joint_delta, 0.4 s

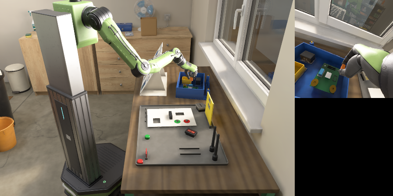R joints 13 34 83 -69 71, 544 -480 139, 23 2 -97, 39 -92 8, 8, tips 15 29 124, 16 59 126, 7 45 63, -10 43 56. Torso joints 811. Base. Camera -780 -1193 825, 67 56 -49, 63 -77 -2

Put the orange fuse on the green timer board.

R503467379628481492t501511497i502488496m500500500r499501499 B500500500
